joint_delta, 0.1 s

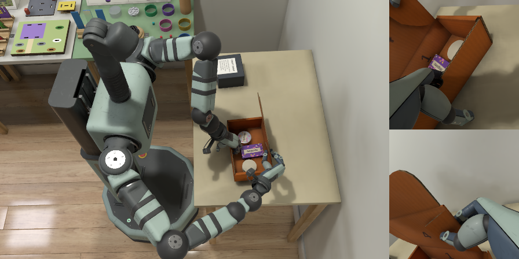R joints 83 52 78 96 -4 -17 -18, 555 -57 950, -18 96 -22, 98 18 0, 4, tips 12 21 104, 18 37 103, 4 40 105, -10 47 101. L joints 127 -9 51 119 50 8 34, 397 -7 820, -18 -2 -98, -98 -6 18, 52, tips 13 -6 105, 18 -71 105, 3 -71 105, -10 -73 102. Torso joints 657. Base. Camera 422 -620 2155, -11 46 -88, 99 12 -5

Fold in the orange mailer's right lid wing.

R500504499501500496500496t500501500i500504501m499500500r500501500 L490500495492493494490507t500500500i500493500m500492501r500499500 B500500500
